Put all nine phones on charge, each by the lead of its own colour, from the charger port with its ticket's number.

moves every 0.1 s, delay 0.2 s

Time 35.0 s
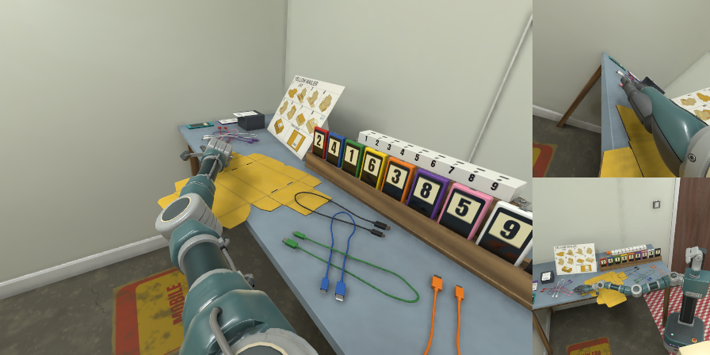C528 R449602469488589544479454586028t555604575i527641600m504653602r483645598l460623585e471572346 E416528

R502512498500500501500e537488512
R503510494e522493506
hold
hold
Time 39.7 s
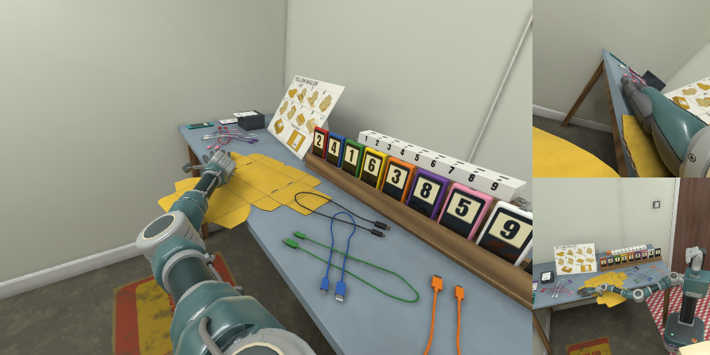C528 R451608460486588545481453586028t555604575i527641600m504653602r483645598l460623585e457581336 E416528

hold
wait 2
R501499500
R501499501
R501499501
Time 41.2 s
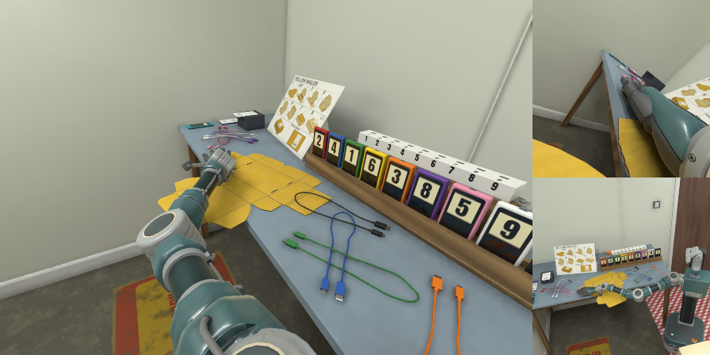C528 R451606461486588545481453586028t555604575i527641600m504653602r483645598l460623585e457579337 E416528

R500491506
R500494504
hold
hold
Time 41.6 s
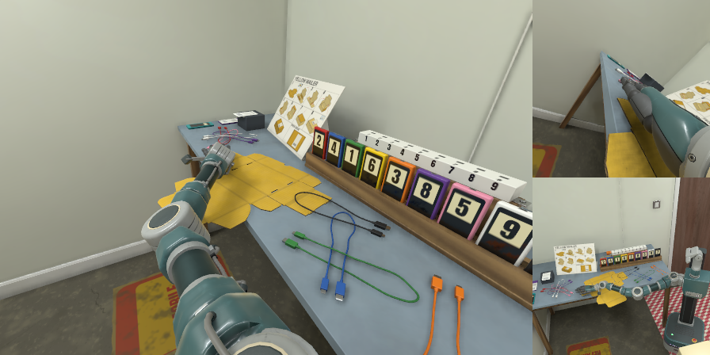C528 R450602464486589544481454587028t555604575i527641600m504653602r483645598l460623585e460576339 E416528

R500499498
hold
B501499500
B503497500
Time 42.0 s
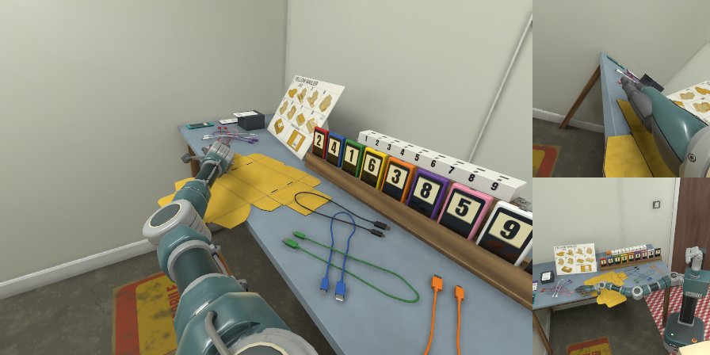C528 R450602464486588545481453586028t555604575i527641600m504653602r483645598l460623585e460576339 E416528

B505495500
B505495500
hold
hold
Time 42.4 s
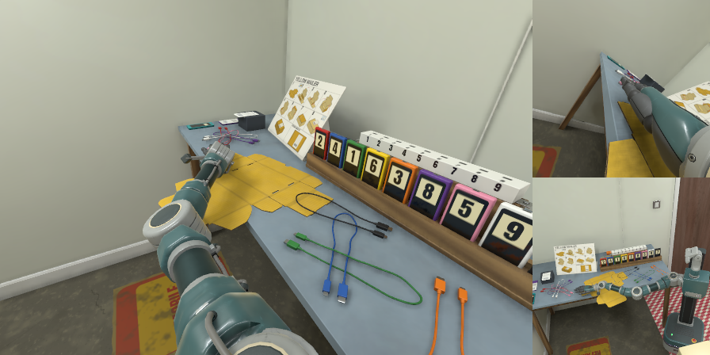C528 R450602464486588545481453586028t555604575i527641600m504653602r483645598l460623585e460576339 E416528

hold
hold
hold
hold
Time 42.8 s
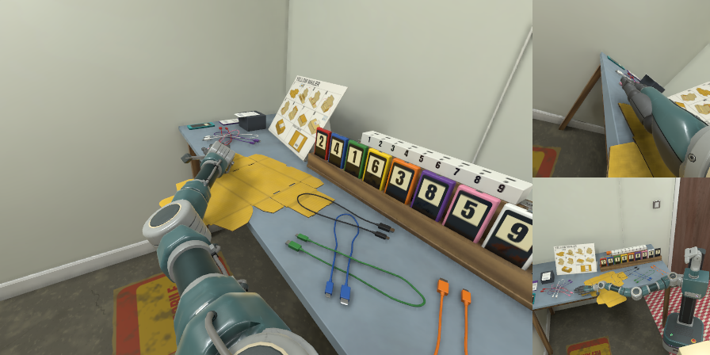C528 R450602464486588545481453586028t555604575i527641600m504653602r483645598l460623585e460576339 E416528

hold
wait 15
R501500503
R500501508501500500500
R500501510
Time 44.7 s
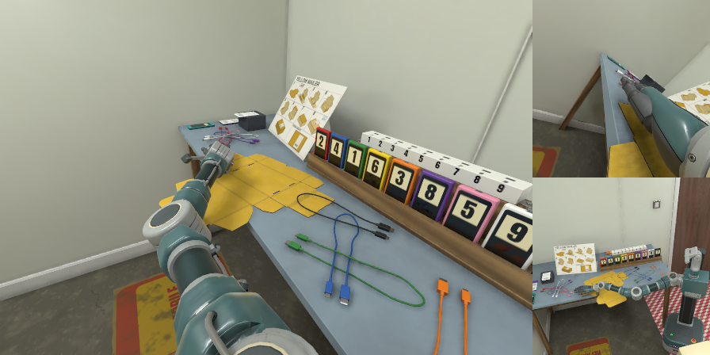C528 R450602464486588545481453586028t555604575i527641600m504653602r483645598l460623585e460576339 E416528

R500502509
R500503507
R500503506
R500503504
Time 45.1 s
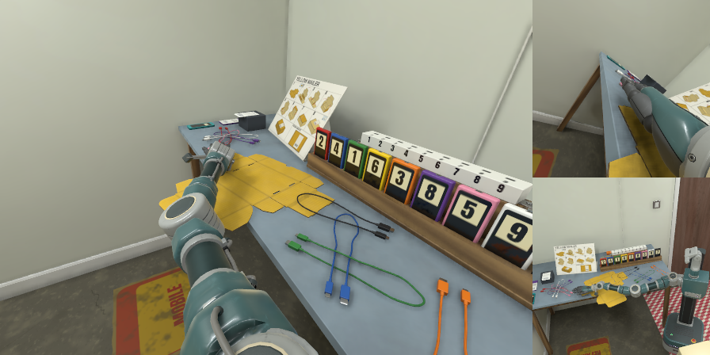C528 R449603469486588545481453586028t555604575i527641600m504653602r483645598l460623585e468574344 E416528

R501504503
R501504501
R501503500
R501503498
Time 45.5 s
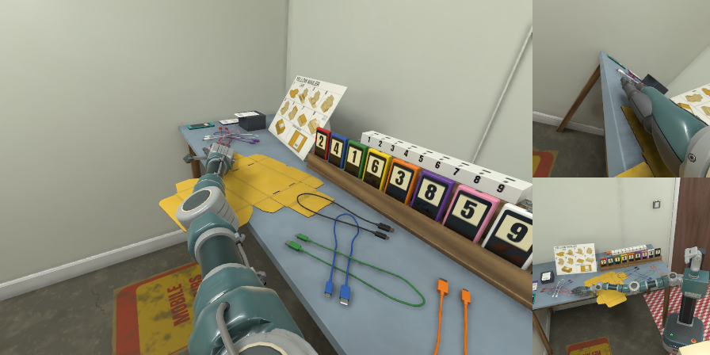C528 R449605471486588545481453586028t555604575i527641600m504653602r483645598l460623585e473572346 E416528

R502503498
R501503497
R502502496
R501502496
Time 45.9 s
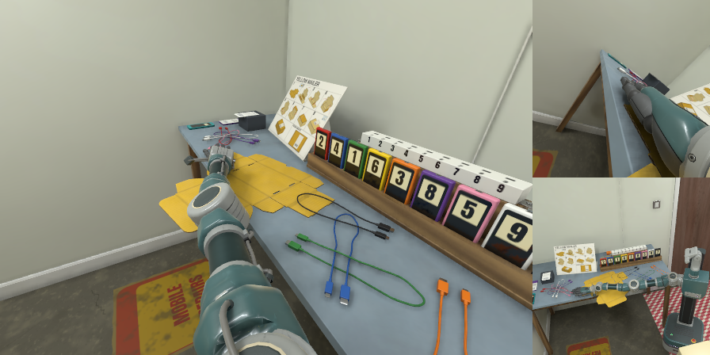C528 R449607472486588545481453586028t555604575i527641600m504653602r483645598l460623585e479571349 E416528

R501502496
Rm500500499
hold
Rm500499501
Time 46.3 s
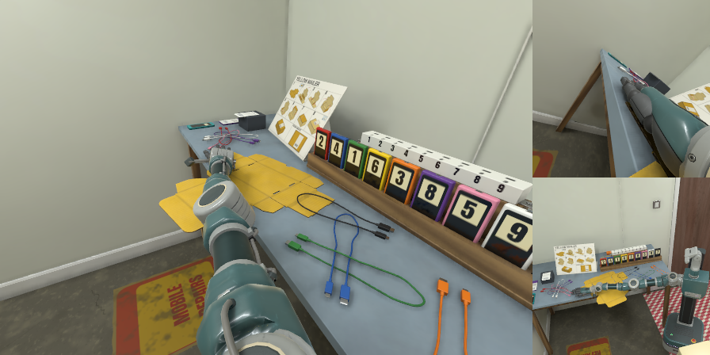C528 R449608473486588545481453586029t555604575i527641600m505654601r483645598l460623585e481571349 E416528

hold
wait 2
Rm500499502
hold
hold
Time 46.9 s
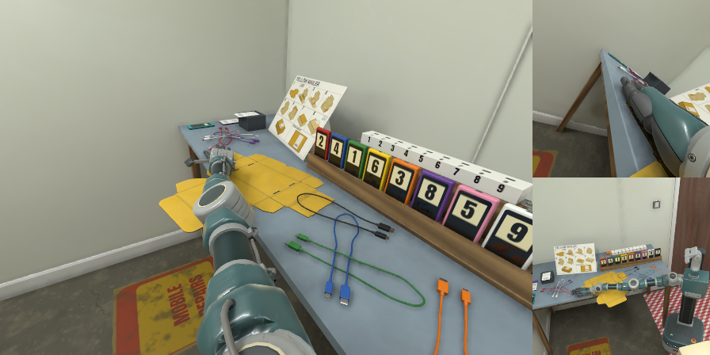C528 R449608473486588545481453586029t555604575i527641600m504654601r483645598l460623585e480571349 E416528

hold
R502499495m500499501
hold
R502500494m500499500
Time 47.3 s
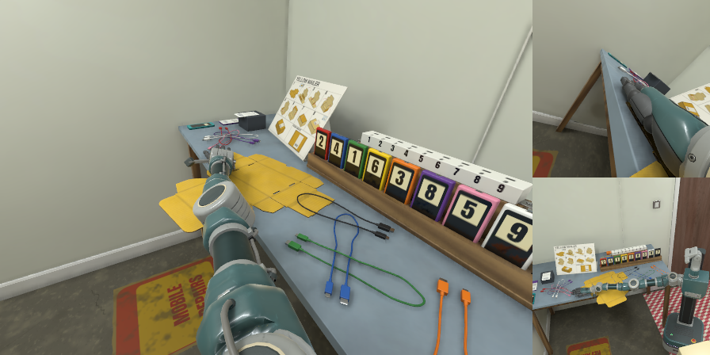C528 R449608473486588546481453586029t555604575i527641600m504654602r483645598l460623585e480571349 E416528

Ri500503496m500500499
R502499494m499498501
R503498494m500497503
R502499494i500503496
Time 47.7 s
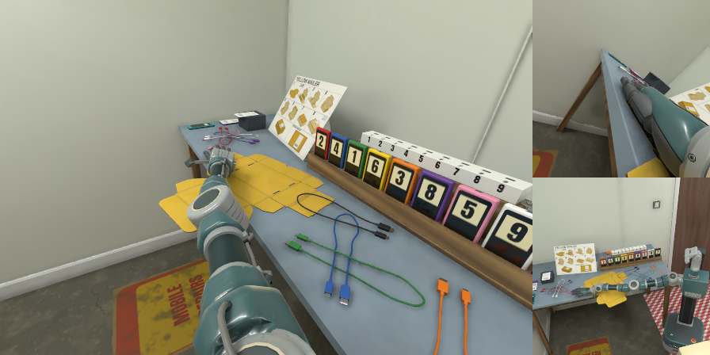C528 R449609472486588545481453586029t555604575i527642600m504655600r483645598l460623585e477573348 E416528

R502499494m500497503
R503499494
R502499494
R503499494
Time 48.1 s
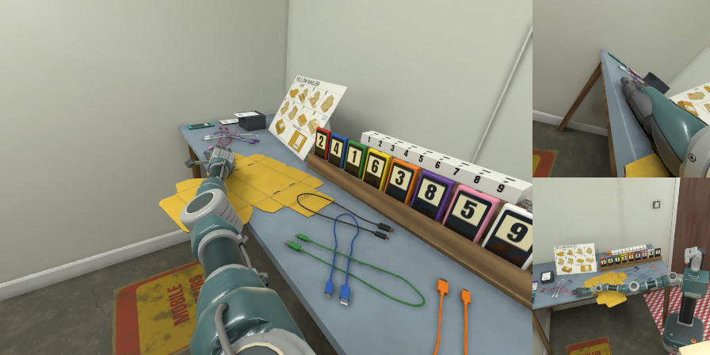C528 R450609471486588546481453586029t555604575i526642599m505654601r483645598l460623585e474574347 E416528

R502499494
R502499494
R503499494
R503500494
